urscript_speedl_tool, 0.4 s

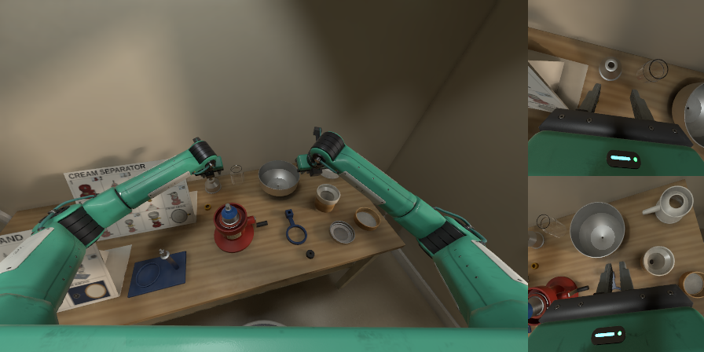R 159 505 519, -8 88 48, 99 0 16, 13. L -230 584 582, -13 88 46, 95 -1 30, 56. Base. Camera 763, 0 72 70, 100 0 0

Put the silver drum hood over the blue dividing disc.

speedl(in_tool([0.000, 0.000, 0.000, 0.00, 0.00, 0.00]), a=5) # right
rq_move(224) # right
speedl(in_tool([0.056, -0.029, 0.178, 0.21, 0.03, -0.35]), a=5) # left
rq_move(125) # left
set_base([0.000, 0.000, 0.000])
